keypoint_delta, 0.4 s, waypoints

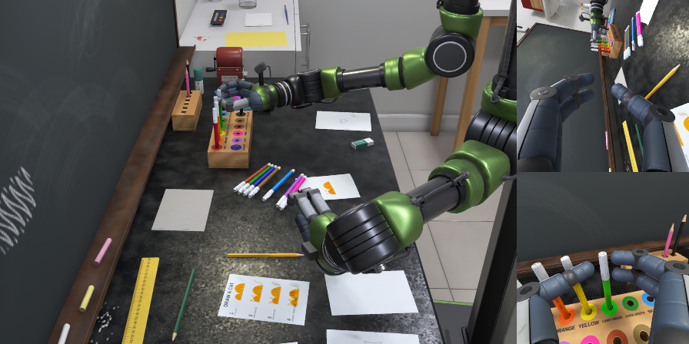R -111 603 1298, -98 5 18, 18 2 98, 19, tips 0 -19 129, 12 17 131, -12 18 131. L 62 577 782, -33 15 93, 12 99 -12, 22, tips 0 20 146, 12 -19 147, -12 -18 146. Base. Camera 734, -1 54 84, 100 2 0

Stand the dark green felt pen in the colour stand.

R507476497501503499498502490t500500500i500500500m500500500 L500500500500496500501504499t500499500i500500500m500500500 B500500500
